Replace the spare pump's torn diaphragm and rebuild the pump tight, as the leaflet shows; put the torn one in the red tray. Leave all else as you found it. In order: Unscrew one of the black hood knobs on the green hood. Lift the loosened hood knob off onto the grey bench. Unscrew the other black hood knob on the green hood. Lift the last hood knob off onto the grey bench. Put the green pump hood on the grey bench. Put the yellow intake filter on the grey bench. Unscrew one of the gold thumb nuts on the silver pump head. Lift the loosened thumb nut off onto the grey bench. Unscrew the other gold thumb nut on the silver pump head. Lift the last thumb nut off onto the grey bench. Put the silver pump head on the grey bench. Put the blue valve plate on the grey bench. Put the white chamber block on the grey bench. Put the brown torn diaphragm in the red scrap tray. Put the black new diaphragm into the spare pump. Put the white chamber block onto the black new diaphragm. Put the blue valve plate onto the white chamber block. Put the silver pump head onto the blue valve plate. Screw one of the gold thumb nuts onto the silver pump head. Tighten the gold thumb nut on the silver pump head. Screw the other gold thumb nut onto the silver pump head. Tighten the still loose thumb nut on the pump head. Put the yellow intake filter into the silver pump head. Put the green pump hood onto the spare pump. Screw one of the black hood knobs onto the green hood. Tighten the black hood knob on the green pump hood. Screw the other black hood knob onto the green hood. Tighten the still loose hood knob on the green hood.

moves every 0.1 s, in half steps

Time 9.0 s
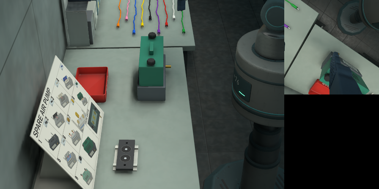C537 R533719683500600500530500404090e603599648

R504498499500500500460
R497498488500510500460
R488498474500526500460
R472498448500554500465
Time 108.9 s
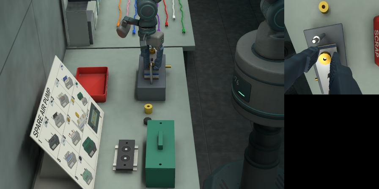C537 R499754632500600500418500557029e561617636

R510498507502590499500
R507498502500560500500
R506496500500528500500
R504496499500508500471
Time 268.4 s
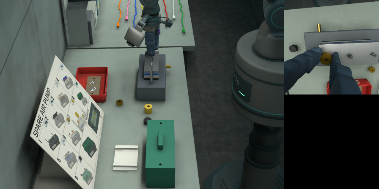C537 R502753654501600500453500412023e563616647

R492502507502624501500
R495502510502624501500
R497502511502624501500
R500502513502624501500
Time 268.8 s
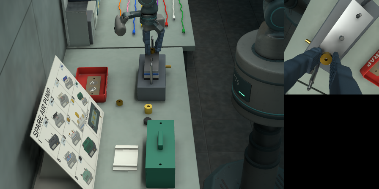C537 R500753656500600499402500481023e563617648

R501502512502624501500
R505502511502624499500
R509502510502626499500
R511502509502624499500
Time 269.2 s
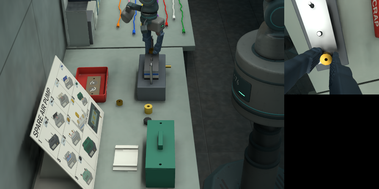C537 R501753659499600500423500564023e563616649

R512502507502622499500
R514502504502612499500
R511502501501572498500
hold
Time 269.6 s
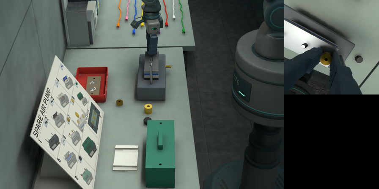C537 R502753660499600500486500599023e564616649

hold
R504502499500500500500
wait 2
R504502499500500500510
R504502499500500500506
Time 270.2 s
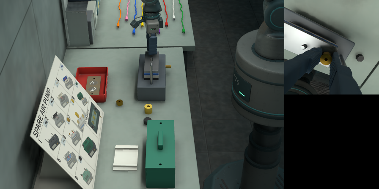C537 R503753660499600500488500599024e564616649

hold
hold
hold
R500496500500490500500
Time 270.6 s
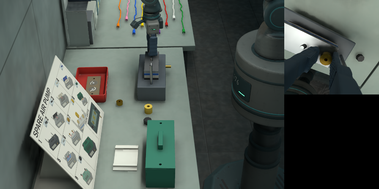C537 R503754660500600500488500599029e564616649

R499496502500476500500
R496498501500454500500
R495498497500434500500
R494498493500410500500
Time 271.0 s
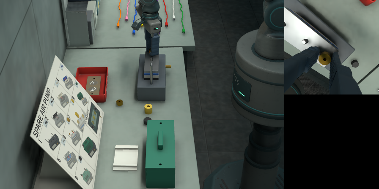C537 R502754660500600500458500591029e563617649

R491496490500390500500
R492496488501380502500
R494498485501376502500
R499498484500376500500
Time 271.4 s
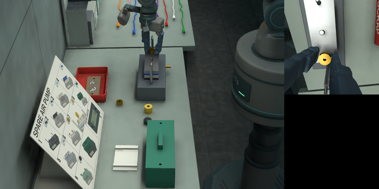C537 R500754658500600501405499531029e562617648

R502498485500378500500
R506498484500378500500
R510498485500376500500
R511496486500376500500
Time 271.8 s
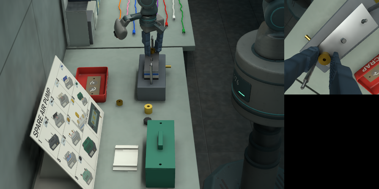C537 R500754655500600501416500445029e562617646

R514496490500378500500
R516496491499378498500
R517498495499378498500
R516498499500376500500
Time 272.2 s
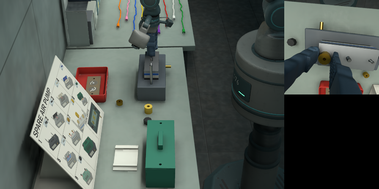C537 R503754653500600501489501401029e564616646

R517498501500376500500
R518498503499378498500
R515498508499378498500
R514498511500376500500
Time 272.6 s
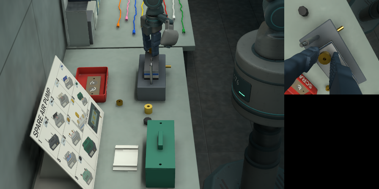C537 R506754654500600500570501429029e565615646

R510496514500376500500
R508496512502378499500
R504498513502378499500
R501498512502376499500
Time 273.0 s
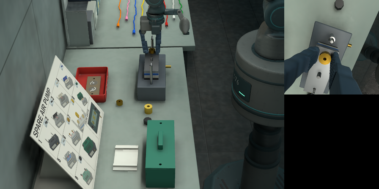C537 R507754657499600500600501510029e566614648

R498498513500380500500
R495496510500398500500
R496498507502422499500
R496498501502454499500
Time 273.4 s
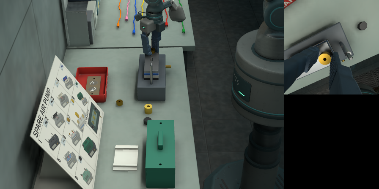C537 R506754660500600500567500574029e565615649

R499498496500484500471
hold
hold
R501496498
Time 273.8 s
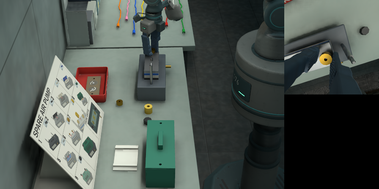C537 R505754659500600500562500579029e565615649

hold
hold
hold
hold
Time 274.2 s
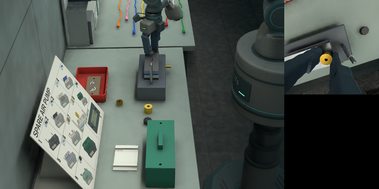C537 R505754659500600501562500579023e565615649

R504498499501504502500
R505498496501534502500
R507498494500568500500
R507498490500598500500
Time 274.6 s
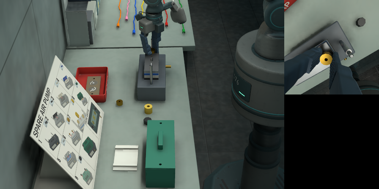C537 R506754659500600501584499555023e565615648

R507498488501614502500
R504498486501620502500
R502498487499622502500
R500498485499622502500
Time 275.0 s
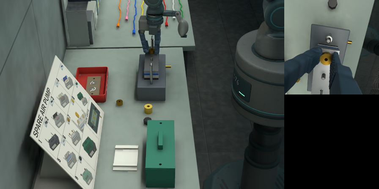C537 R506754656500600501596500471023e565615647

R496498487499624502500
R495498489499624502500
R493498490499624502500
R491498492501622502500
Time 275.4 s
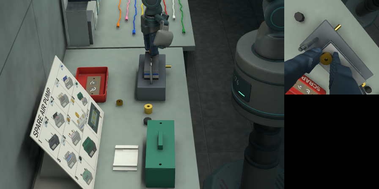C537 R504754654501600500538500407023e564615646

R490498495501622502500
R489498499501624504500
R490498501501624504500
R490498503502622501500
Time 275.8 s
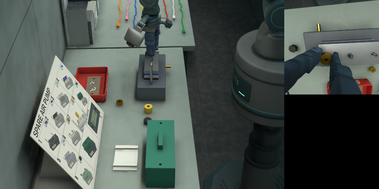C537 R502754654500600500452500412023e563616647

R493498506502622501500
R494498508502624501500
R496498509502624501500
R499498511502624501500
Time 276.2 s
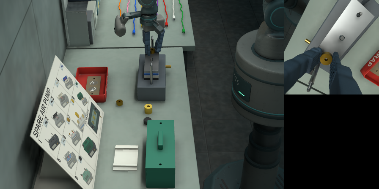C537 R500754656500600500402500482023e562617647

R501498510502622501500
R505498511502622499500
R507498510502624499500
R509498508502624499500
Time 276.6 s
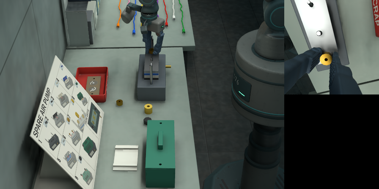C537 R501754659499600500424500565023e562617649

R512498507502620499500
R511498503502608499500
R511498501502590499500
R508498500502552499500
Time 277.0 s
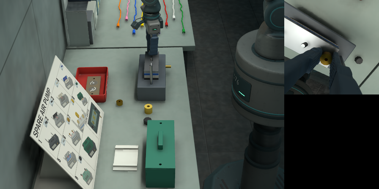C537 R503754660499600500485500599023e563616649

R504498499502520499500
hold
hold
R502498499500500500510
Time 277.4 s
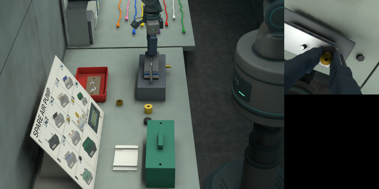C537 R503754660499600500488500599023e564616649

R502498499500500500506
hold
hold
R504496499502498499500
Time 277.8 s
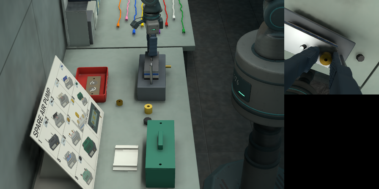C537 R503754660499600500488500599029e564616649

R502496499502488499500
R499496502500476500500
R496498501500456500500
R495498497500436500500
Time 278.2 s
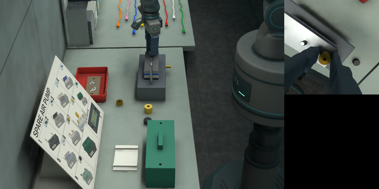C537 R502754660500600501466499594029e563616649

R493498492500410500500
R493496490500390500500
R492496488500378500500
R494498487500376500500
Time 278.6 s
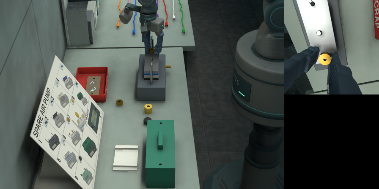C537 R500754658500600501409500541029e562617648

R498498486500378500500
R502498485500378500500
R506496484500376500500
R510498483500376500500
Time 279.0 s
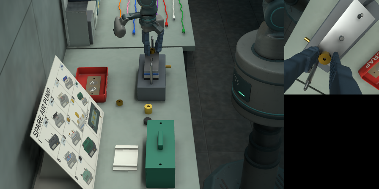C537 R500754655500600501411500455029e562617647

R513498486500378500500
R514496490500378500500
R514496492499378498500
R517496495499376498500
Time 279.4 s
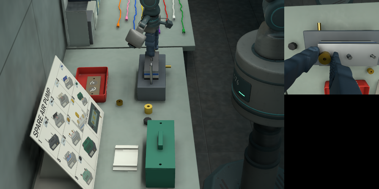C537 R502754653500600501478501403029e563616646

R518498497499376498500
R517498501500378500500
R516498506500378500500
R515496508499378498500
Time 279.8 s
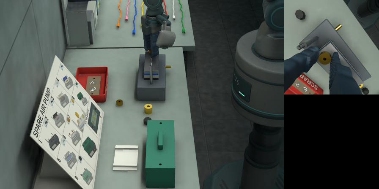C537 R505754654499600501562501421029e565615646

R514496511499376498500
R512498511499376498500
R508498512500376500500
R504498513502378499500
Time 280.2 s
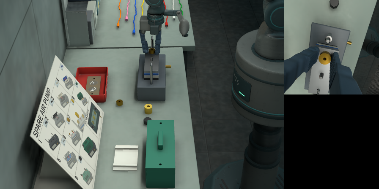C537 R507754657500600500600500498029e566614648

R500496515502378499500
R498498513500380500500
R496498509500398500500
R495498506500422500500
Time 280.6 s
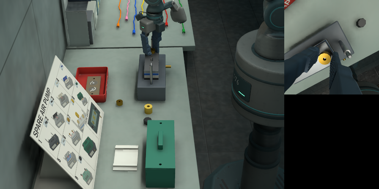C537 R506754659500600500572500570029e565615649

R496496499502456499500
R497496497502484501471
R501498496
hold
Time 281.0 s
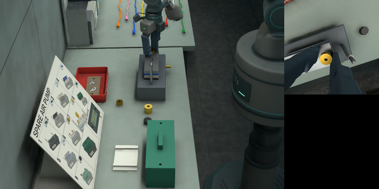C537 R505754659500600501562500578025e565615649

hold
hold
hold
R503498497498506501500
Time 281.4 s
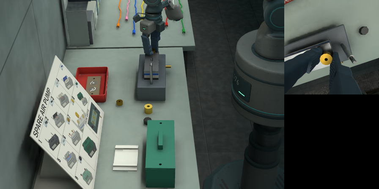C537 R505754659500600501562499578023e565615649

R505498496498534501500
R507498494498566501500
R507498490499596502500
R507498488499614502500
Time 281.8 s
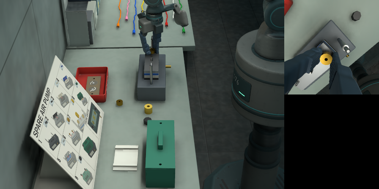C537 R506754658500600501593500536023e565615648

R504498486499622502500
R502498485499622502500
R500498485499622502500
R496498487499624502500
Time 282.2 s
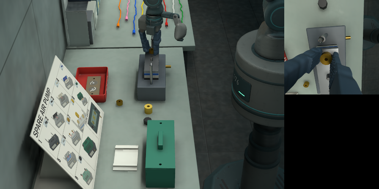C537 R506754656501600501587500451023e565615647

R495498489499624502500
R493498490501622504500
R491498492501622504500
R490498495501624504500
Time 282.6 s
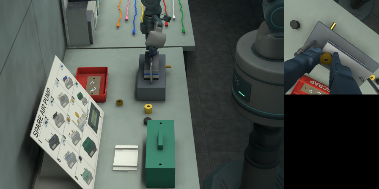C537 R504754654501600500516500401023e564615646

R489498499501624502500
R490498501501622502500
R490498503501622502500
R492498507502624501500
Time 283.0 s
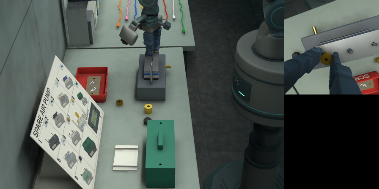C537 R501754655500600500434500425023e563616647

R494498508502624501500
R496498509502622501500
R499498511502622501500
R501498510502624501500
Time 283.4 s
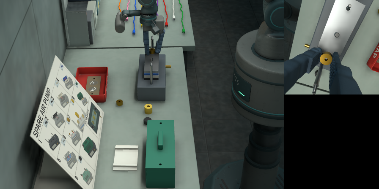C537 R500754657500600499400500504023e562617648

R505498511502624499500
R507498510502622499500
R509498508502622499500
R512498507502620499500
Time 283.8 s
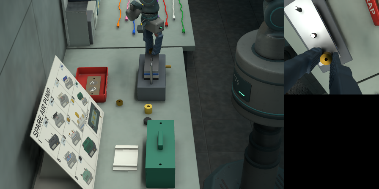C537 R501754659499600500440500580023e563617649

R511498503502608499500
R511498501502588499500
R508498500502552499500
hold
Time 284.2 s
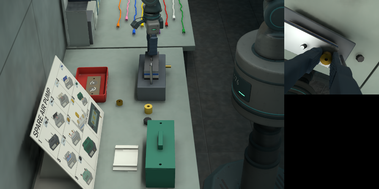C537 R503754660499600500488500599023e564616649

hold
hold
R502498499499500498510
R502498499499500498506
hold
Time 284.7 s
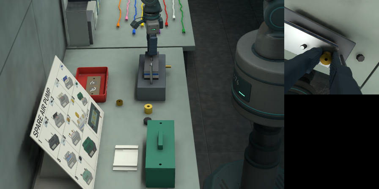C537 R503754660500600500488500599027e563616649

hold
R502496499500488500500
R498496501500468500500
R494496500501438502500
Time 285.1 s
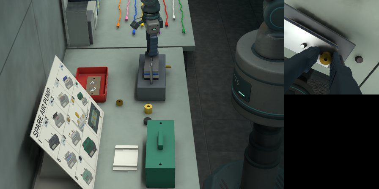C537 R502754660500600500478500597029e563616649

R493498496500406500500
R491498492500386500500
R492498488500380500500
R494498485501380502500
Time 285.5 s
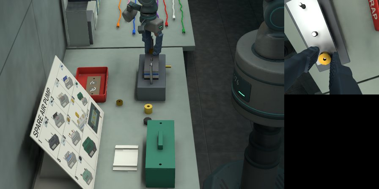C537 R500754659500600500417500556029e562617649

R497496484501380502500
R502496485500380500500
R504498484500380500500
R506498486500382500500
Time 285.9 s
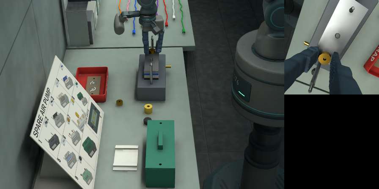C537 R500754656500600501404500473029e562617647

R511498486500382500500
R513496488500380500500
R516496491500380500500
R517496493499380498500
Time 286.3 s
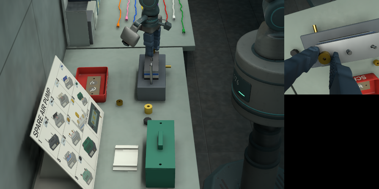C537 R502754654499600501458501409029e563616646

R518498497499380498500
R516498499499380498500
R518498503500380500500
R516496506500380500500
